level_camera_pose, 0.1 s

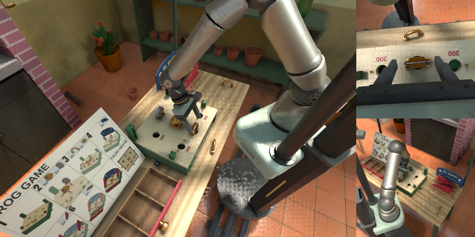R 63 620 475, 42 88 -23, -47 0 -88, 76. Base. Camera 752, -1 78 63, 100 1 0
R516655369542588477453500412076 B500500500

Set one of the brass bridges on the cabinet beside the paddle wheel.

R518649373542588478454500411038
